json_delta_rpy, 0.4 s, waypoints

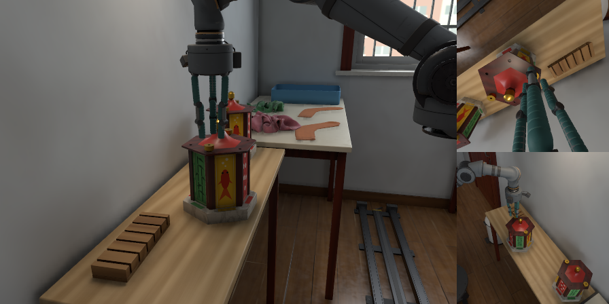R 657 -182 998, 1 -1 -100, -21 98 -1, 36. Base. Camera 396 595 1214, 26 -91 -31, -96 -27 -1

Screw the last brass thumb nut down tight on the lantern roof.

{"arm": {"position": {"x": -82.5, "y": -0.1, "z": 43.4}, "rotation": {"roll": 0.0, "pitch": 0.2, "yaw": 0.0}, "grip": 0.50}, "base": {"forward": 0.0, "left": 0.1, "turn_left": 0.0}}
